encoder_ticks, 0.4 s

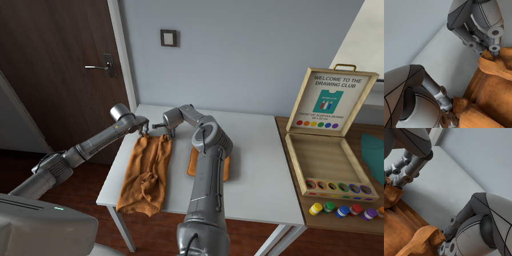R joints 89 23 -113 43 -70 33 -159, 807 -24 19, -7 -2 -100, 95 29 -7, 0, tips 17 41 135, 27 55 136, 7 57 137, -11 51 131. L joints 53 24 -41 73 40 -68 21, 795 117 18, -5 2 -100, -92 38 6, 0, tips 17 -43 134, 26 -55 136, 8 -56 136, -11 -52 131. Torso joints 634. Base. Camera 25 -223 863, 71 7 -70, 13 -99 4
3065,2309,767,2535,1249,2428,235,0,17,41,135,27,55,136,7,57,137,-11,51,131,2656,2326,1581,2883,2506,1270,2292,0,17,-43,134,26,-55,136,8,-56,136,-11,-52,131,634,0,0,2048

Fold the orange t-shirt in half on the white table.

3075,2320,763,2557,1242,2421,252,0,22,77,118,20,35,127,6,44,130,-11,52,131,2657,2333,1587,2896,2512,1260,2293,0,21,-75,119,20,-37,128,6,-44,130,-11,-52,131,633,0,0,2048
